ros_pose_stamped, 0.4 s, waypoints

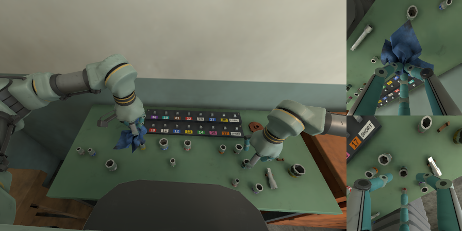R 370 -277 95, 0 0 -100, -92 -39 0, 59, tips 0 -38 147, 32 19 147, -32 19 147. L 419 162 174, 0 0 -100, 19 98 0, 4, tips 0 7 148, 9 -6 148, -10 -6 148. Base. Camera 103 4 645, 63 4 -77, 6 -100 0
right_pose: {position: {x: 0.3698, y: -0.2773, z: 0.0948}, orientation: {x: 0.835, y: -0.550, z: 0.003, w: 0.000}}
right_gripper: {position: 0.0587}
right_thumb: {thumb_x: 0.0000, thumb_y: -0.0375, thumb_z: 0.1468}
right_index: {index_x: 0.0322, index_y: 0.0186, index_z: 0.1466}
right_middle: {middle_x: -0.0323, middle_y: 0.0187, middle_z: 0.1465}
left_pose: {position: {x: 0.4189, y: 0.1619, z: 0.1737}, orientation: {x: 0.093, y: 0.996, z: 0.002, w: 0.000}}
left_gripper: {position: 0.0037}
left_thumb: {thumb_x: 0.0000, thumb_y: 0.0072, thumb_z: 0.1476}
left_index: {index_x: 0.0093, index_y: -0.0062, index_z: 0.1484}
left_middle: {middle_x: -0.0095, middle_y: -0.0058, middle_z: 0.1483}
base: {forward: 0.0000, left: 0.0000, turn_left: 0.000}

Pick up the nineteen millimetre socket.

right_pose: {position: {x: 0.3714, y: -0.2765, z: 0.0663}, orientation: {x: 0.932, y: -0.363, z: 0.001, w: 0.000}}
right_gripper: {position: 0.0588}
right_thumb: {thumb_x: 0.0000, thumb_y: -0.0375, thumb_z: 0.1471}
right_index: {index_x: 0.0326, index_y: 0.0182, index_z: 0.1465}
right_middle: {middle_x: -0.0325, middle_y: 0.0187, middle_z: 0.1464}
left_pose: {position: {x: 0.4189, y: 0.1620, z: 0.1737}, orientation: {x: 0.093, y: 0.996, z: 0.002, w: 0.000}}
left_gripper: {position: 0.0000}
left_thumb: {thumb_x: 0.0000, thumb_y: -0.0052, thumb_z: 0.1414}
left_index: {index_x: -0.0070, index_y: 0.0048, index_z: 0.1382}
left_middle: {middle_x: 0.0065, middle_y: 0.0040, middle_z: 0.1381}
base: {forward: 0.0000, left: -0.0001, turn_left: 0.000}
